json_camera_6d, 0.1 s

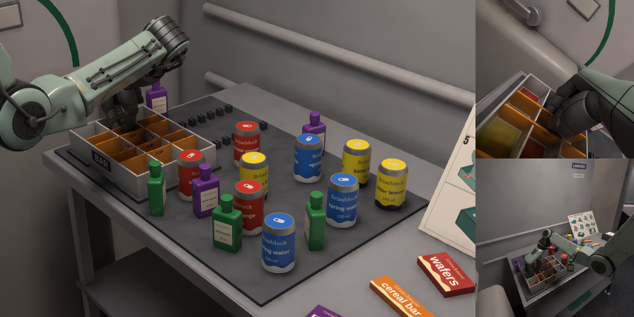R -239 -68 1422, -5 84 54, -67 -43 61, 2, tips 20 45 148, 31 66 150, 8 66 150, -14 52 67. Camera 1556, -1 -87 -49
{"arm": {"position": [-0.239, -0.068, 1.422], "rotation": [-0.744, 0.327, -0.583, -0.666, -0.431, 0.608], "gripper": 0.002, "thumb": [0.020, 0.045, 0.148], "index": [0.031, 0.066, 0.150], "middle": [0.008, 0.066, 0.150], "ring": [-0.014, 0.052, 0.067]}}

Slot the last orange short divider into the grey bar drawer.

{"arm": {"position": [-0.239, -0.068, 1.422], "rotation": [-0.744, 0.327, -0.583, -0.666, -0.431, 0.608], "gripper": 0.007, "thumb": [0.020, 0.042, 0.148], "index": [0.031, 0.069, 0.150], "middle": [0.008, 0.069, 0.150], "ring": [-0.014, 0.052, 0.067]}}
